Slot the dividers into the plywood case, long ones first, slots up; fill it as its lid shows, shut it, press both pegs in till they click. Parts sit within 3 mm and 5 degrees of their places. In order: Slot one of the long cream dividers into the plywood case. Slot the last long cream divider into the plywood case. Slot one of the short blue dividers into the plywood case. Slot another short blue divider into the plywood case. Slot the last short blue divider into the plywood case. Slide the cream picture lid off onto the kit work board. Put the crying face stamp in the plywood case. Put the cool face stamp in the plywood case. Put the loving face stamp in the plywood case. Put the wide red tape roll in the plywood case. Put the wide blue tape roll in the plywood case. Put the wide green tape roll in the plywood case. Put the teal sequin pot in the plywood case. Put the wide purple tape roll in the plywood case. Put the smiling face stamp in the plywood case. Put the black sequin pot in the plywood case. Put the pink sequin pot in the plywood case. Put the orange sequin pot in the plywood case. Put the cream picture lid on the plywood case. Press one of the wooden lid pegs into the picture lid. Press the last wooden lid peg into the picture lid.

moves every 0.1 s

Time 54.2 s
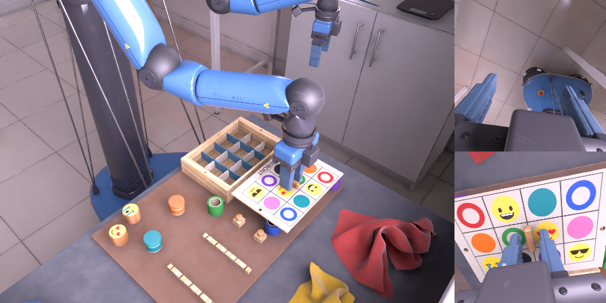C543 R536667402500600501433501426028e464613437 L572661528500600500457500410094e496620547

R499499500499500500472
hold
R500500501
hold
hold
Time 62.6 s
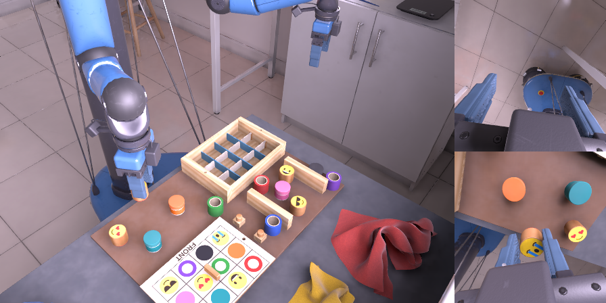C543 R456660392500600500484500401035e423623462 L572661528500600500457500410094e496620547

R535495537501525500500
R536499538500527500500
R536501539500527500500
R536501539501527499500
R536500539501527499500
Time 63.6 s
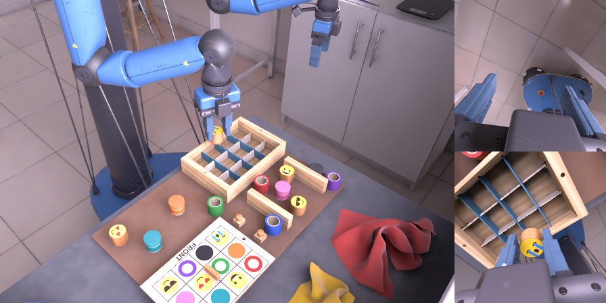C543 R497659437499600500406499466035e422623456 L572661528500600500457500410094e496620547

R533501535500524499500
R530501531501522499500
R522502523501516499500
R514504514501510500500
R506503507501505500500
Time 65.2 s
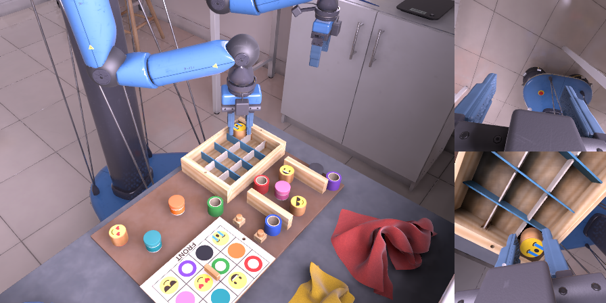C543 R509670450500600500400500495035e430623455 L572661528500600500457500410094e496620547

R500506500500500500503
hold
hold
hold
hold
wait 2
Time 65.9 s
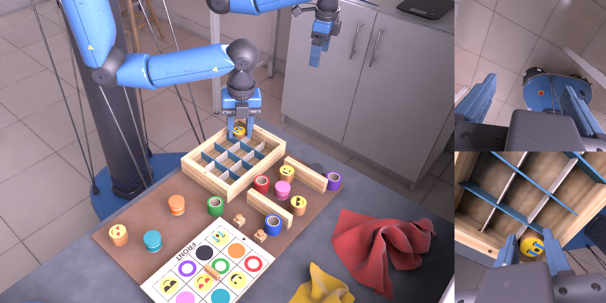C543 R509672449500600500400500495038e430623455 L572661528500600500457500410094e496620547

R499492500
R500484499
R504482492500504500500
R509485482500509500500
R516491469500516500500
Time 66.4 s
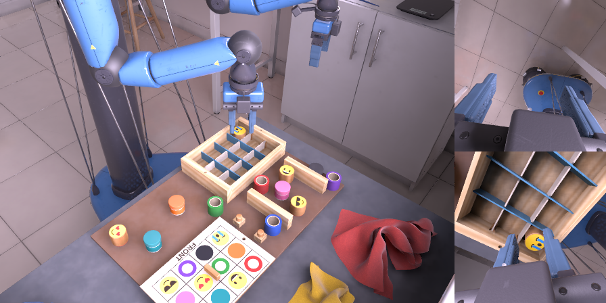C543 R511665446500600500400500501038e433623454 L572661528500600500457500410094e496620547

R521497458500522500506
R523499453500524500500
R524499451499525500500
R524499450499525500500
R524500450499525500500
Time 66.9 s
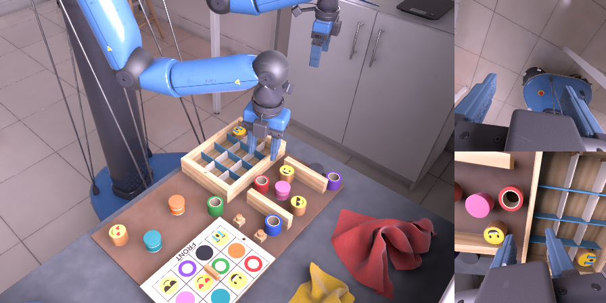C543 R523664421500600501411499545044e450620447 L572661528500600500457500410094e496620547

R524500451499526500500
R525500451499525500500
R523500454499523500500
R520502460499521499500
R514506472499515499500
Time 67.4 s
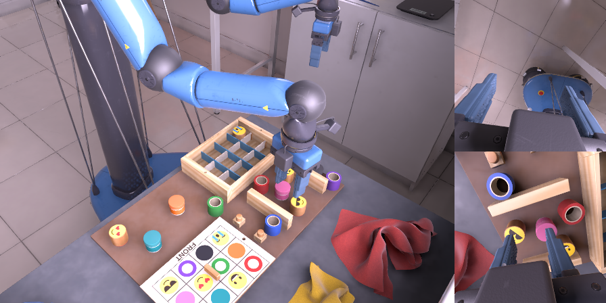C543 R535665397499600500436499577044e466611433 L572661528500600500457500410094e496620547

R508508485500508499500
R503505494
R501501499499501500500
hold
R500500501
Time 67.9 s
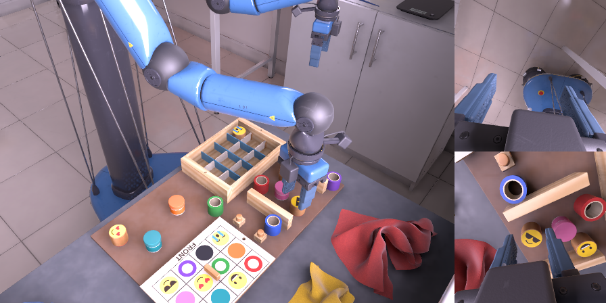C543 R538667391500600500446500584044e469609431 L572661528500600500457500410094e496620547

R500501501
R500506500
R500510500
R500512500
R500511500
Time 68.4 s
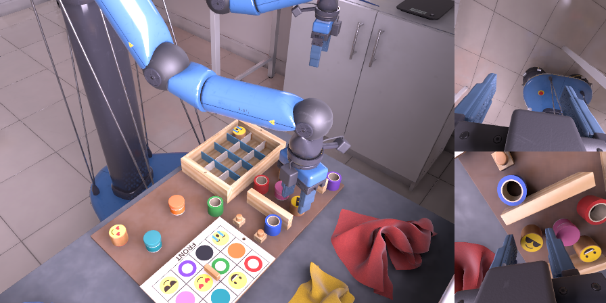C543 R538671391500600500445500584044e469609431 L572661528500600500457500410094e496620547

R500508501
R500504501
hold
R499500500
R500500500500500500497
R500500500
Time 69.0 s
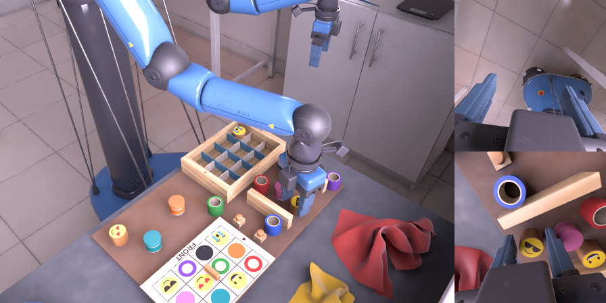C543 R538673391500600500445500584044e469609431 L572661528500600500457500410094e496620547

hold
hold
R500500500500500500497
hold
R500499500500500500497
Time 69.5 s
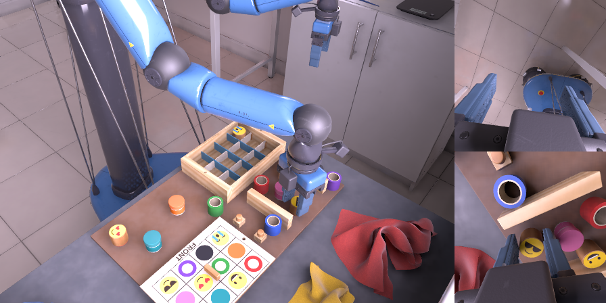C543 R539674391500600500445500584037e469609431 L572661528500600500457500410094e496620547

hold
R500499500500500499497
hold
R499500500500500500500
hold
hold
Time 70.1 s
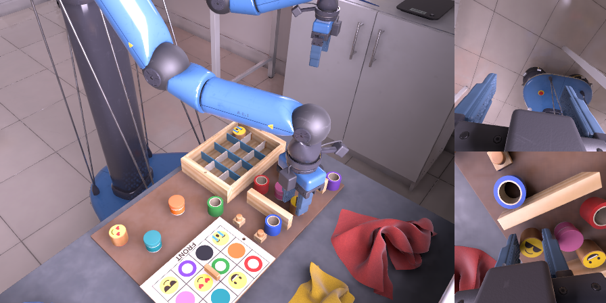C543 R538673391500600500445500584034e469609431 L572661528500600500457500410094e496620547

hold
R500491500
R499481500500499500500
R495472503500494500500
R490468507500487500500
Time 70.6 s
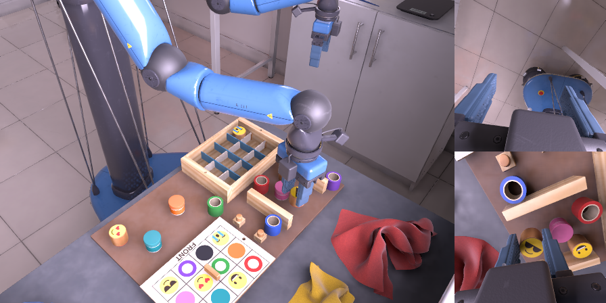C543 R537664392500600500440500580034e468610431 L572661528500600500457500410094e496620547

R484476512500475500500
R477488516500465501500
R473496518500461501500
R472499519501460500500
R472501519501459500500
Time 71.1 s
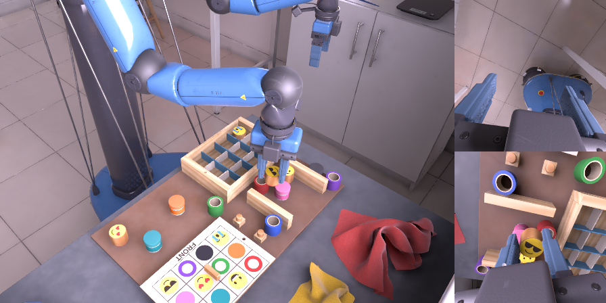C543 R524659401501600500403501525034e456617438 L572661528500600500457500410094e496620547

R473501519500459501500
R473500519500459501500
R472500519500459500500
R472500519500460500500
R473500519500460501500
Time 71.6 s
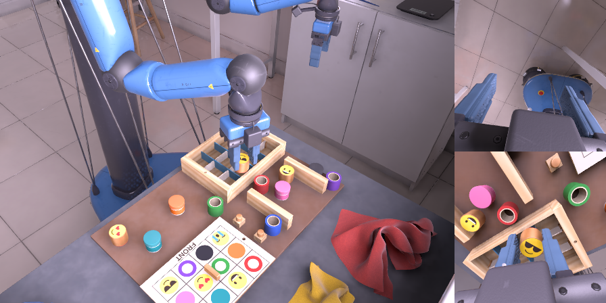C543 R509659411500600500413500450034e442622447 L572661528500600500457500410094e497620547

R473500519500459501500
R473500519501459500500
R472500519501459500500
R473500518500460500500
R475501517500463500500
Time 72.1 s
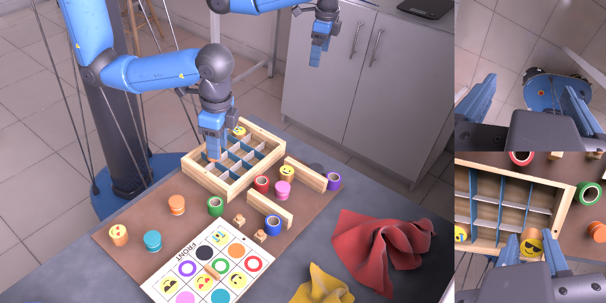C543 R494659421501600500473500404034e426624455 L572661528500600500457500410094e496620547

R478501515500467501500
R484502511500476501500
R490504507500485500500
R495503504500493500500
hold
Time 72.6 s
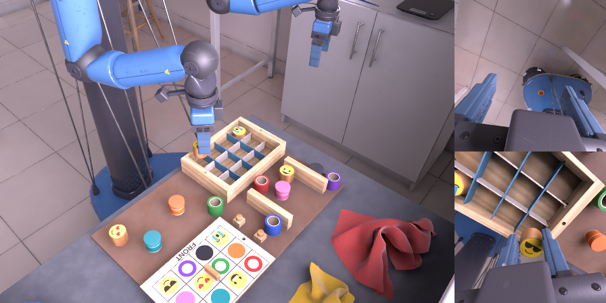C543 R487661426500600500505500400034e417623459 L572661528500600500457500410094e496620547

hold
hold
R500502499500502500500
R499505499500504500500
R499511500
R499518500
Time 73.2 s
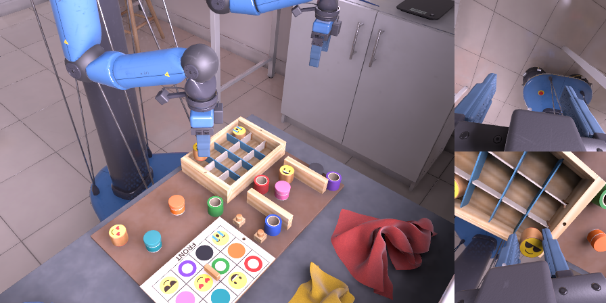C543 R487663426500600500502500400034e417623460 L572661528500600500457500410094e496620547

R500521500500501500500
R500520500
R500513500
R499506500500500500503
hold
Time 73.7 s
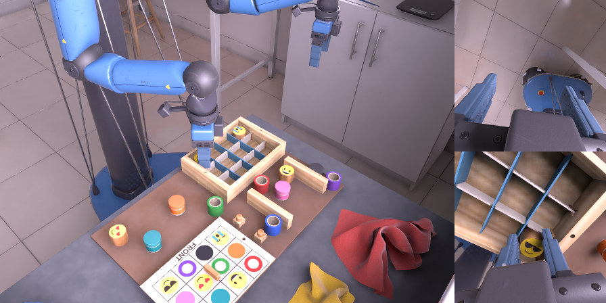C543 R487672426500600500501500400034e416623460 L572661528500600500457500410094e496620547

R500500501
hold
hold
hold
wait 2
R500491500
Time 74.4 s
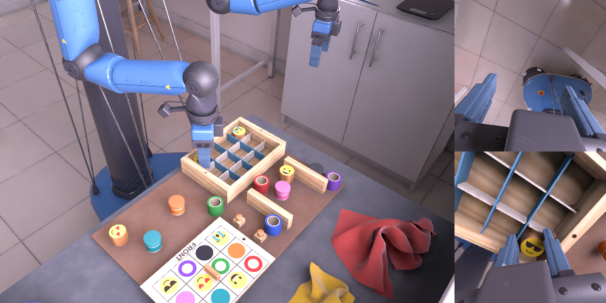C543 R487672426500600500501500400037e416623460 L572661528500600500457500410094e496620547

R498483498
R491482489
R482486478500500500506
R470492465
R462497454
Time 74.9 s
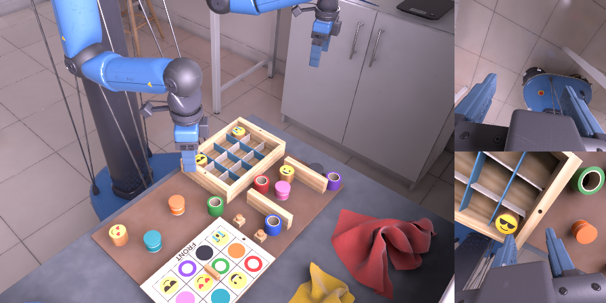C543 R479664416500600500501500400043e416623462 L572661528500600500457500410094e496620547

R457499449500499500500
R456500447
R455500446
R455500447
R458501450
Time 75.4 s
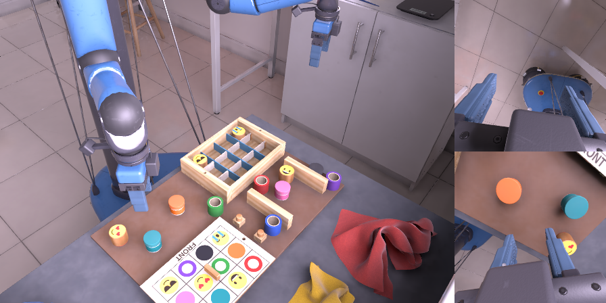C543 R454664385501600501502501400043e425623459 L572661528500600500457500410094e496620547

R462503455
R473506468
R485509482
R493506492
hold
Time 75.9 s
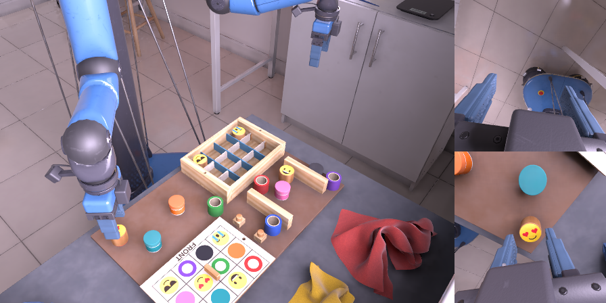C543 R443667373501600501502501400043e427623450 L572661528500600500457500410094e496620547

hold
hold
R500506500
R500511500
R501512500
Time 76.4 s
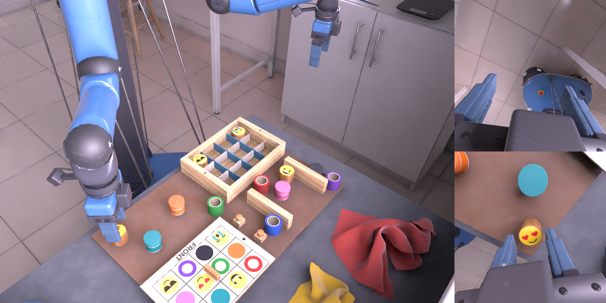C543 R443670373500600500502500400043e427623450 L572661528500600500457500410094e496620547

R501511500
R500508500
R500504500
hold
hold
R500500500500500500497
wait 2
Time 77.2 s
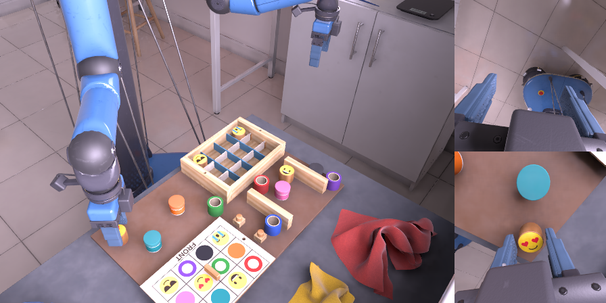C543 R444674373500600500502500400043e427623450 L572661528500600500457500410094e496620547

hold
hold
R499500500500500500497
hold
R500500500500500500497
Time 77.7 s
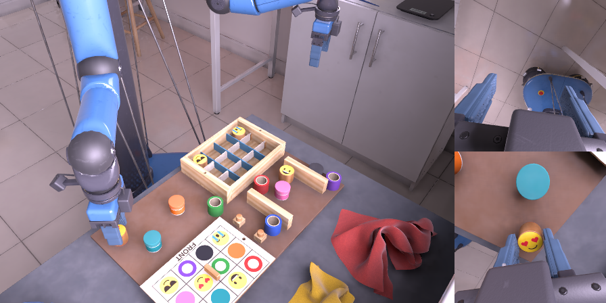C543 R443674373500600500502500400037e427623450 L572661528500600500457500410094e496620547

hold
R500499500500500500497
hold
hold
R500500500
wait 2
R500492500
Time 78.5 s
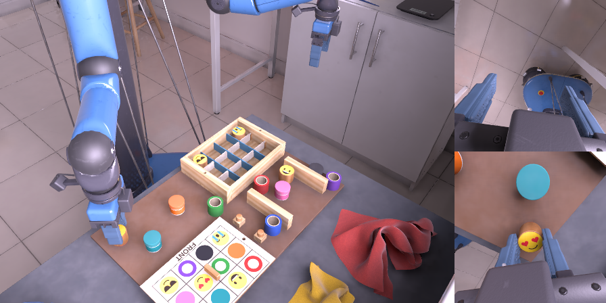C543 R444673373500600500502500400035e427623450 L572661528500600500457500410094e496620547

R501482501500501500500
R506472506500503500500
R513468512500507500500
R525476523500512500500
R535488532500517500500
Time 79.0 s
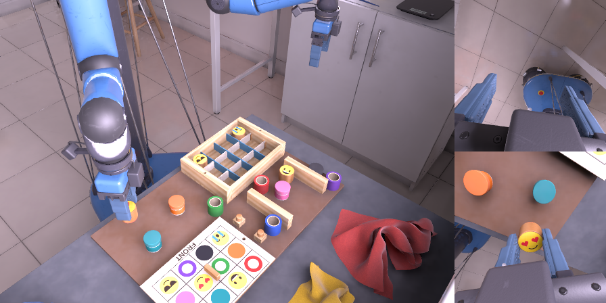C543 R452660380500600499488499401035e427623452 L572661528500600500457500410094e496620547

R540496537500520500500
R541499538501521500500
R541500538501521499500
R541501538500521499500
R542501539500521499500
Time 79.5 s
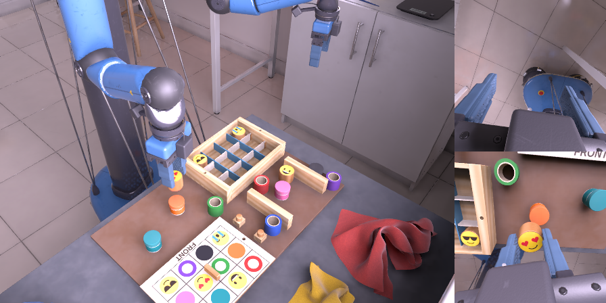C543 R474659401500600499450499413035e423623459 L572661528500600500457500410094e496620547

R542500539501521499500
R541500539501521500500
R541501538501521500500
R539501534501519499500
R533501530501517499500
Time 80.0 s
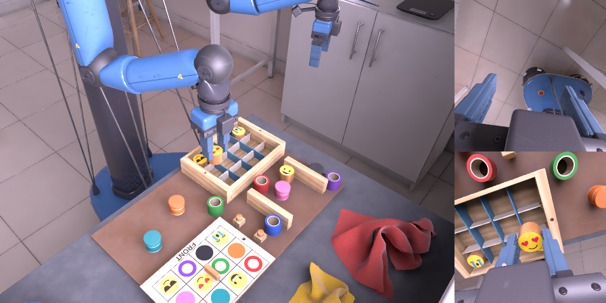C543 R496659421499600499422499437035e426624455 L572661528500600500457500410094e496620547

R524503522501512499500
R515504514501508499500
R507503507
R502501502500501500500
hold
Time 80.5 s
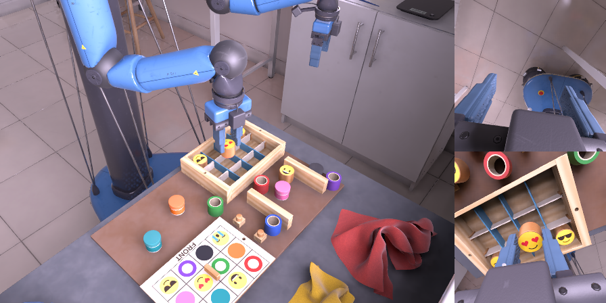C543 R501661426500600500416500446035e429623454 L572661528500600500457500410094e496620547

hold
R500502500
R499505500
R499512500
R500518500
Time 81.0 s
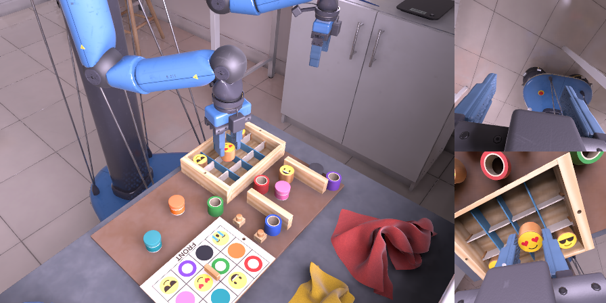C543 R501665426500600500416500446035e429623454 L572661528500600500457500410094e496620547

R500521500
R500520500
R500513500
R500506500500499500503
hold
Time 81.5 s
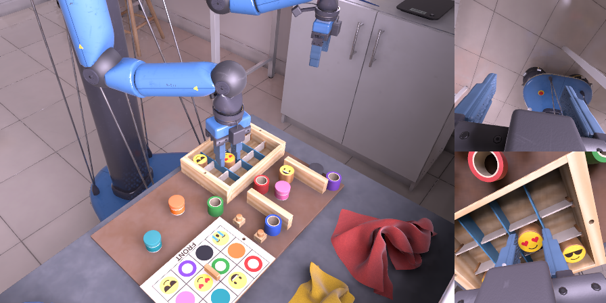C543 R501672426499600500417500445035e427623455 L572661528500600500457500410094e496620547

hold
hold
hold
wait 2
R500493500
R500486499
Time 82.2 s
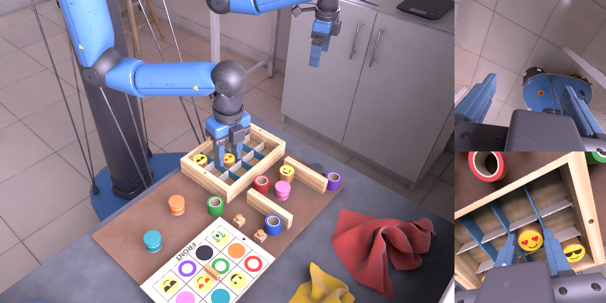C543 R501671426500600500417500445038e427624455 L572661528500600500457500410094e496620547

R504484496500498499500
R510485491500496500500
R521489482500491500500
R529495474500487500506
R531499472500486500500
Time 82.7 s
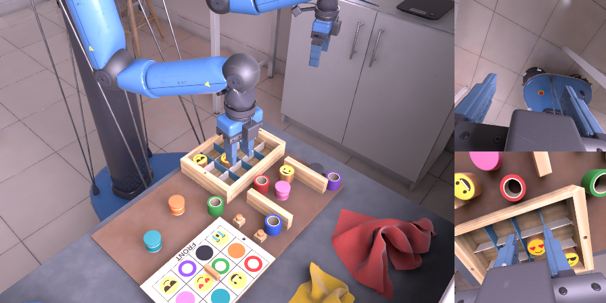C543 R509665419500600500424500435038e438623450 L572661528500600500457500410094e496620547

R528502475500487500500
R520506483500491500500
R510507491500496500500
R504504497
R501501499499499499500
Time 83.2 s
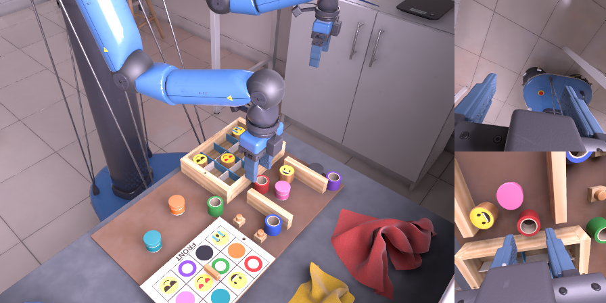C543 R519667411500600501434500425044e448620445 L572661528500600500457500410094e496620547

R500500500
R499500501500500500500
hold
R500500500
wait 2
R500500500
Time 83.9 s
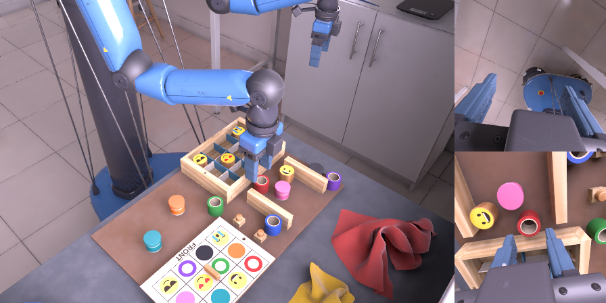C543 R519667411500600500434500424044e447620445 L572661528500600500457500410094e496620547

R500503500
R500511500
R499517500
R499513500
R500506500
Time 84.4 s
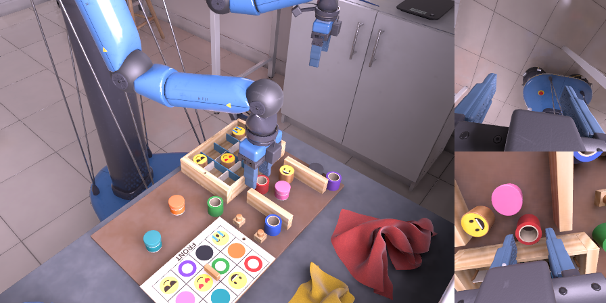C543 R519673411500600500434500424044e447621445 L572661528500600500457500410094e496620547

R500502500
hold
hold
R500499500500500500497
hold
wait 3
